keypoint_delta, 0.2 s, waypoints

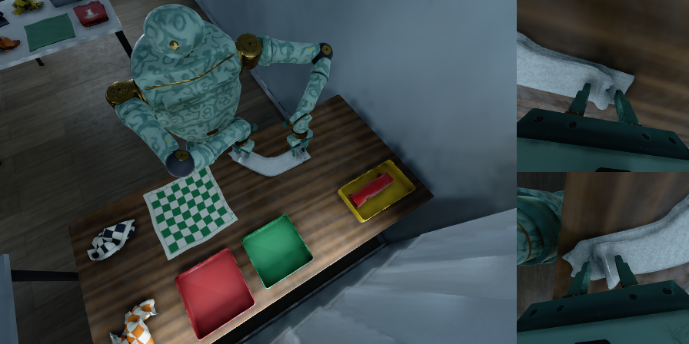R -79 977 550, 0 100 1, 87 1 -49, 44. L 193 978 558, 11 98 -19, 86 0 51, 44. Base. Camera 1005, 0 91 42, 100 0 0

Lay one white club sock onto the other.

R493487494502500496497500504 L503492503500500499500500499 B500500500
